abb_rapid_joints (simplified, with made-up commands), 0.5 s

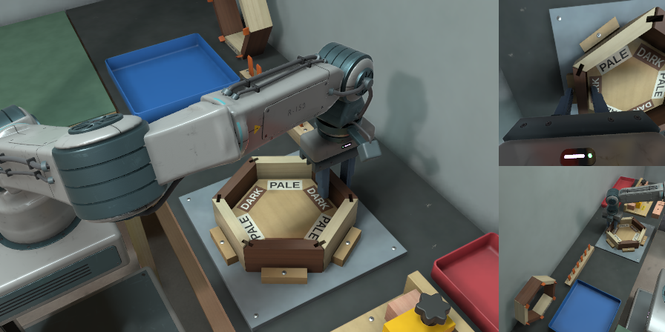R joints -102 -65 -97 96 -66 81 -72, 513 -280 47, 0 0 -100, -100 6 0, 34. Torso joints 398. Camera 117 -742 654, 34 65 -68, 86 -51 -7
MoveAbsJ [-101.7,-65.0,-97.5,96.3,-65.9,80.6,-72.0], v10, fine, tool0;
g_MoveTo 34.4;
Set_torso [397.6];

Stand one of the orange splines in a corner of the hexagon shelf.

MoveAbsJ [-101.7,-61.8,-94.5,93.9,-62.2,84.2,-73.3], v100, fine, tool0;
g_MoveTo 26.9;
